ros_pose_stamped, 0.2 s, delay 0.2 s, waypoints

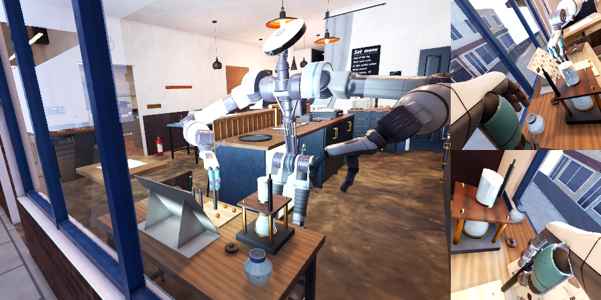R 549 -101 924, 4 4 -100, 64 76 5, 5, tips 22 46 153, 34 73 155, 9 69 154. L 562 431 1051, 13 -23 -96, -47 84 -26, 68, tips 21 -14 153, 34 -102 155, 9 -102 154. Base. Camera 1310 657 1338, -73 -65 -22, -65 76 -6
right_pose: {position: {x: 0.5494, y: -0.1013, z: 0.9243}, orientation: {x: 0.343, y: 0.939, z: 0.023, w: 0.011}}
right_gripper: {position: 0.0051}
right_thumb: {thumb_x: 0.0216, thumb_y: 0.0458, thumb_z: 0.1526}
right_index: {index_x: 0.0341, index_y: 0.0734, index_z: 0.1546}
right_middle: {middle_x: 0.0086, middle_y: 0.0690, middle_z: 0.1537}
left_pose: {position: {x: 0.5622, y: 0.4309, z: 1.0511}, orientation: {x: -0.251, y: 0.959, z: -0.129, w: 0.032}}
left_gripper: {position: 0.0677}
left_thumb: {thumb_x: 0.0213, thumb_y: -0.0140, thumb_z: 0.1532}
left_index: {index_x: 0.0336, index_y: -0.1020, index_z: 0.1546}
left_middle: {middle_x: 0.0087, middle_y: -0.1022, middle_z: 0.1545}
base: {forward: 0.0000, left: 0.0000, turn_left: 0.000}

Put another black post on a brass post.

right_pose: {position: {x: 0.5555, y: -0.0235, z: 0.9891}, orientation: {x: 0.349, y: 0.937, z: 0.023, w: 0.009}}
right_gripper: {position: 0.0000}
right_thumb: {thumb_x: 0.0234, thumb_y: 0.0606, thumb_z: 0.1474}
right_index: {index_x: 0.0320, index_y: 0.0637, index_z: 0.1514}
right_middle: {middle_x: 0.0081, middle_y: 0.0635, middle_z: 0.1505}
left_pose: {position: {x: 0.5624, y: 0.4314, z: 1.0508}, orientation: {x: -0.251, y: 0.959, z: -0.129, w: 0.032}}
left_gripper: {position: 0.0679}
left_thumb: {thumb_x: 0.0213, thumb_y: -0.0141, thumb_z: 0.1533}
left_index: {index_x: 0.0336, index_y: -0.1022, index_z: 0.1546}
base: {forward: -0.0005, left: 0.0005, turn_left: 0.000}
